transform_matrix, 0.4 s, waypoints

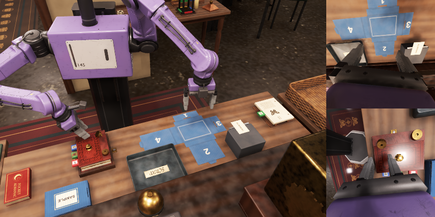R 409 -35 101, -12 38 -92, 95 32 1, 40. L 392 437 202, 0 0 -100, 0 100 0, 94. Base. Camera 1093 243 869, -72 5 -69, 7 100 0
right matrix: -0.297 0.948 -0.117 0.409 0.869 0.319 0.378 -0.035 0.396 0.011 -0.918 0.101; gripper: 0.040
left matrix: -1.000 0.001 0.001 0.392 0.001 1.000 0.000 0.437 -0.001 0.000 -1.000 0.202; gripper: 0.094
base: 0.000 0.000 0.000

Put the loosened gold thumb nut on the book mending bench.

right matrix: -0.191 0.965 -0.181 0.407 0.694 0.263 0.670 -0.003 0.694 0.003 -0.720 0.094
